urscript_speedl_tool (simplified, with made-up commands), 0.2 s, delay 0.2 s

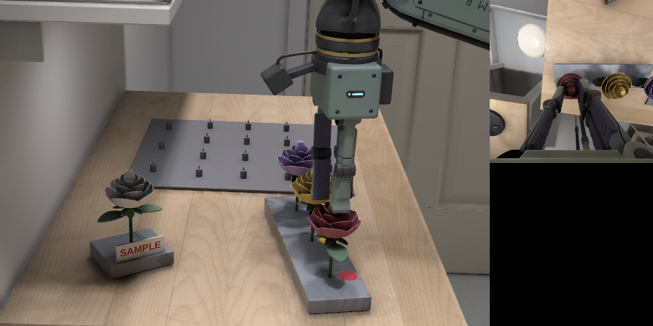R 108 351 806, 0 100 0, -15 0 99, 24. Base. Camera 1327, 1 37 93, 100 -3 0

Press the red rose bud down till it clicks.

speedl(in_tool([-0.041, 0.108, -0.136, -0.01, 0.00, 0.00]), a=5)
rq_move(119)
set_base([0.000, 0.000, 0.00])
